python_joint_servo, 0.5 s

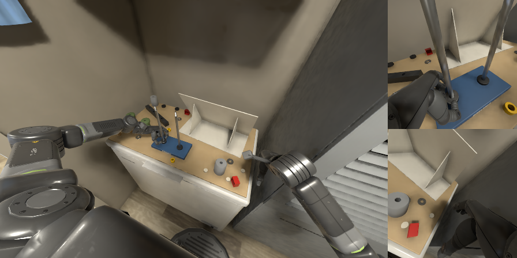R joints 36 27 -44 125 19 -103 52, 418 -108 990, 0 0 -100, 100 0 0, 96, tips 15 -12 123, 21 106 124, 4 106 125, -13 107 122, -28 104 102. L joints 50 72 -77 78 134 -34 -31, 459 398 889, -8 -48 -87, -98 18 -1, 17, tips 17 -24 107, 17 -68 109, 6 -45 63, -10 -43 56, -22 -42 50. Torso joints 384. Base. Head 23 44. Camera 67 35 1480, 66 29 -70, 40 -92 0
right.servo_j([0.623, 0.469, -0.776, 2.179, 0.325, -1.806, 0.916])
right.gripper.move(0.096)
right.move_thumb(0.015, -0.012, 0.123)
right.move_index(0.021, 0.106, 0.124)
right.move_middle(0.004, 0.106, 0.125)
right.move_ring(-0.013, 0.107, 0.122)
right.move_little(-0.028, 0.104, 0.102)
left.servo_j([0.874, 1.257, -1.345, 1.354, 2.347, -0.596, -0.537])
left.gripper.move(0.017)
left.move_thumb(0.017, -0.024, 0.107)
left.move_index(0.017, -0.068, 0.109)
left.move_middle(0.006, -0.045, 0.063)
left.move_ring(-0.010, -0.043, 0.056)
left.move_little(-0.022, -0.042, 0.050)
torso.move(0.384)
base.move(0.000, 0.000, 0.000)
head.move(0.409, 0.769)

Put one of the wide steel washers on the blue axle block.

left.servo_j([0.874, 1.257, -1.346, 1.354, 2.346, -0.596, -0.535])
left.gripper.move(0.024)
left.move_thumb(0.016, -0.020, 0.107)
left.move_index(0.016, -0.074, 0.109)
left.move_middle(0.006, -0.045, 0.065)
left.move_ring(-0.010, -0.042, 0.057)
left.move_little(-0.022, -0.041, 0.051)
